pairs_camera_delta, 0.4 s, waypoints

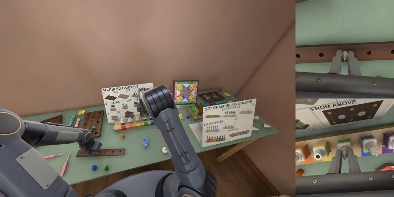R -24 133 794, 0 74 67, 99 -10 11, 13. L -343 357 659, 0 74 67, 99 7 -8, 13. Base. Camera 734, 0 -74 -67

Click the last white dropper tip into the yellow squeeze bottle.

R: position x=+0 y=+1 z=+0 grip=+14 | L: rotation rx=+0.1 ry=-0.1 rz=+0.1 grip=-13 | base forward=+0 left=+0 turn_left=+0.0
